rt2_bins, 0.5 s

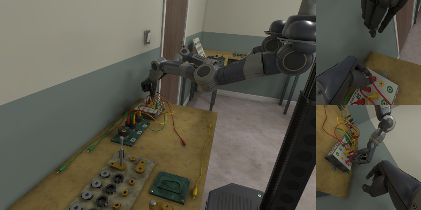R 693 -174 959, 56 20 -80, 14 94 33, 8, tips 15 30 125, 15 63 126, 7 43 74, -10 40 66, -21 39 60. L 686 -49 886, -10 -6 -99, -83 56 5, 0, tips 14 -35 126, 17 -52 126, 6 -44 64, -10 -41 58, -22 -41 52. Base. Camera 288 1038 1333, 28 -87 -40, -94 -33 6

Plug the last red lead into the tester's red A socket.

0 128 128 128 128 128 128 235 128 128 128 128 128 128 128 128 128 128 128 128 128 128 128 126 131 118 129 128 128 254 128 128 128 128 128 128 128 128 128 128 128 128 128 128 128 128 128 128
